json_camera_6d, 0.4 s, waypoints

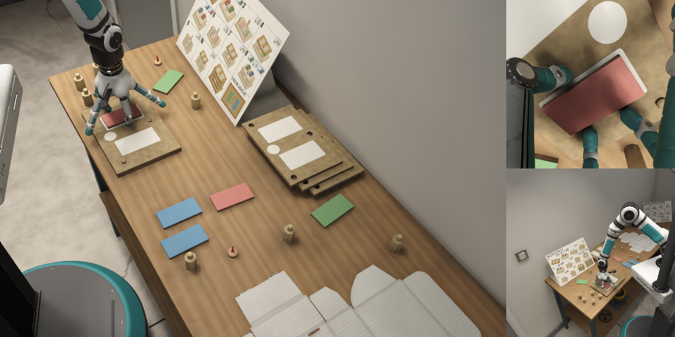R -360 -155 1345, -4 64 77, -53 -67 52, 70, tips 0 -43 146, 104 -34 136, 25 34 146, -26 35 146, -106 -35 135. Base. Camera 984, 4 -64 -77
{"arm": {"position": [-0.360, -0.155, 1.345], "rotation": [-0.847, 0.391, -0.361, -0.531, -0.666, 0.524], "gripper": 0.070, "thumb": [0.000, -0.043, 0.146], "index": [0.104, -0.034, 0.136], "middle": [0.025, 0.034, 0.146], "ring": [-0.026, 0.035, 0.146], "little": [-0.106, -0.035, 0.135]}, "base": [0.000, 0.000, 0.000]}

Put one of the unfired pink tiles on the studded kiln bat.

{"arm": {"position": [-0.360, -0.162, 1.335], "rotation": [-0.846, 0.390, -0.362, -0.531, -0.666, 0.524], "gripper": 0.061, "thumb": [0.000, -0.036, 0.145], "index": [0.108, -0.035, 0.134], "middle": [0.021, 0.030, 0.145], "ring": [-0.023, 0.030, 0.145], "little": [-0.110, -0.036, 0.132]}, "base": [0.000, 0.000, 0.000]}
